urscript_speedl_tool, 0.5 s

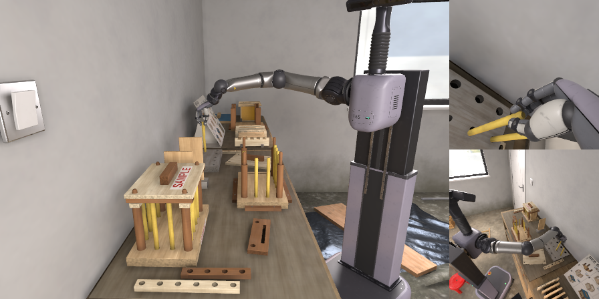R -115 279 1422, 0 100 1, -95 0 31, 6, tips 13 30 104, 20 47 106, 5 50 105, -8 34 53. Base. Camera 483, -1 28 96, 100 2 0

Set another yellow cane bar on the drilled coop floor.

speedl(in_tool([0.153, -0.144, -0.026, 0.00, 0.00, 0.00]), a=5)
rq_move(255)
set_thumb([0.000, 0.000, 0.000])
set_index([0.000, 0.000, 0.000])
set_middle([0.000, 0.000, 0.000])
set_ring([0.000, 0.000, 0.000])
set_base([0.000, 0.000, 0.000])
